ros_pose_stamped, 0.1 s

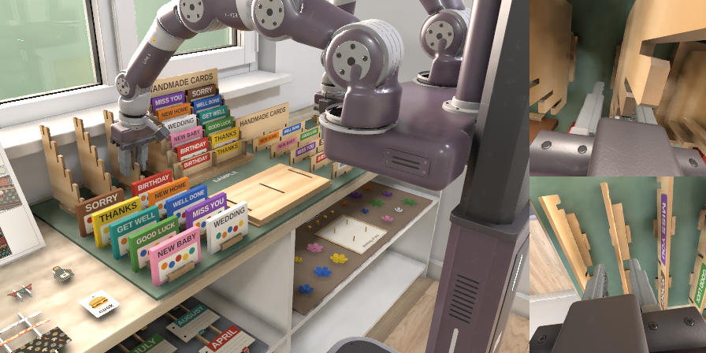R 361 -215 853, 0 -4 -100, 100 0 0, 30. L 623 276 837, 21 0 -98, 0 -100 0, 36. Base. Camera -298 857 1289, 59 -69 -42, -76 -65 1
right_pose: {position: {x: 0.3613, y: -0.2146, z: 0.8531}, orientation: {x: 0.707, y: 0.707, z: -0.015, w: 0.013}}
right_gripper: {position: 0.0302}
left_pose: {position: {x: 0.6229, y: 0.2762, z: 0.8369}, orientation: {x: 0.995, y: 0.002, z: 0.104, w: 0.001}}
left_gripper: {position: 0.0359}
base: {forward: 0.0000, left: 0.0000, turn_left: 0.000}

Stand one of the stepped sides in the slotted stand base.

right_pose: {position: {x: 0.3613, y: -0.2147, z: 0.8531}, orientation: {x: 0.707, y: 0.707, z: -0.015, w: 0.013}}
left_pose: {position: {x: 0.6228, y: 0.2762, z: 0.8373}, orientation: {x: 0.995, y: 0.002, z: 0.104, w: 0.001}}
left_gripper: {position: 0.0000}
base: {forward: -0.0001, left: 0.0001, turn_left: 0.000}
